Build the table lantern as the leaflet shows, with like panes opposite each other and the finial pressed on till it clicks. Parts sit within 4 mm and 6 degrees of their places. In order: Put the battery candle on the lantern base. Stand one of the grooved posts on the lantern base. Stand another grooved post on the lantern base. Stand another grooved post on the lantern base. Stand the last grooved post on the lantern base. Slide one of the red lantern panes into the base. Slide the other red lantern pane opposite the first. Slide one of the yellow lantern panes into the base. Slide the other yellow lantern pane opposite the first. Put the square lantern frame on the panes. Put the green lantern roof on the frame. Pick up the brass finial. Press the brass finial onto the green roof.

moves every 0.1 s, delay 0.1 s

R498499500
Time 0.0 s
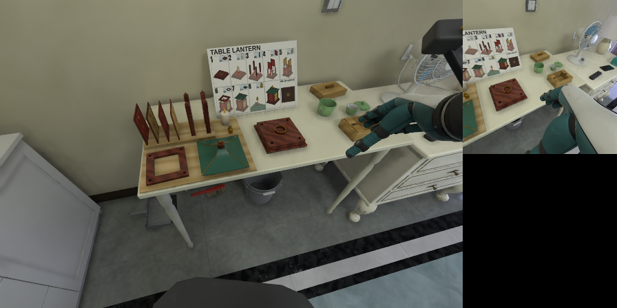C548 R563563320461588527559502580096t515488623i521606624m504606625r487607622l472604602e601491222 E505543

hold
Ri501500500r500489501l500498501
Ri502500500m501500500r500458494l502476507
Ri502500500m502500500r502437467l506446496
Rm502500500r503449447l507439468
Rr502477457l505461455
Rl501489465
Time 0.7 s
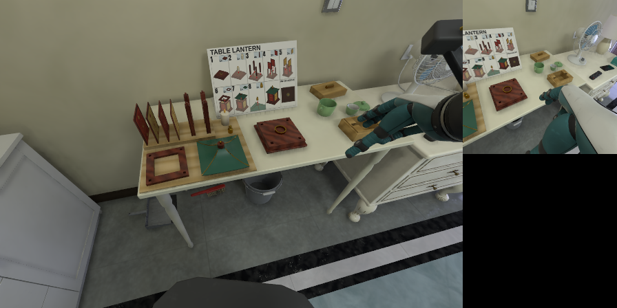C548 R563563320461588527559502580096t515488623i523605624m506606625r489543590l477550597e601491222 E505543

Rr500500496l500500486
Rr500500498l501500496
R499496500r500500498l501500498
R499491499r500500498l501500498e504497498
R498485499r500500498e502488498
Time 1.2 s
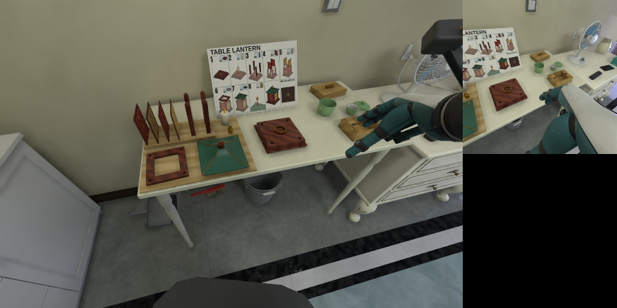C548 R563563320461588527559502580096t515488623i523606624m506606625r490539569l479538562e601491222 E505543

R498478499r500500498l500500499e500479498
R498475499l500501499e500478498
R499471499r500501499e500477496
R499474500r500501499l500501499e500477498
R499475500501500500500e500477499
